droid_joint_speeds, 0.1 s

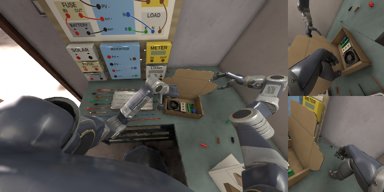R joints 20 70 26 20 33 -83 -70, 689 -288 171, 6 41 -91, 74 60 31, 56, tips 15 12 124, 21 82 125, 4 82 126, -12 83 121, -27 85 109. L joints 1 24 -29 99 22 -77 -44, 501 -8 127, 36 10 -93, -34 94 -3, 23, tips 15 -28 124, 21 -66 125, 4 -66 125, -12 -67 122, -27 -69 109. Torso joints 615. Base. Head 20 55. Camera 102 24 665, 53 20 -83, 35 -94 0

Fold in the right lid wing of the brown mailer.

[-0.42, -0.44, 0.03, 0.80, -0.01, -0.10, 0.60, 0.42, 0.000, 0.000, 0.000, 0.000, 0.000, 0.000, 0.000, 0.000, 0.000, 0.000, 0.000, 0.000, 0.000, 0.000, 0.000, 0.19, -0.13, -0.03, -0.13, 0.32, 0.11, -0.76, 0.76, 0.000, 0.000, 0.000, 0.000, 0.000, 0.000, 0.000, 0.000, 0.000, 0.000, 0.000, 0.000, 0.000, 0.000, 0.000, 0.001, 0.000, 0.000, 0.00, 0.00, 0.00]
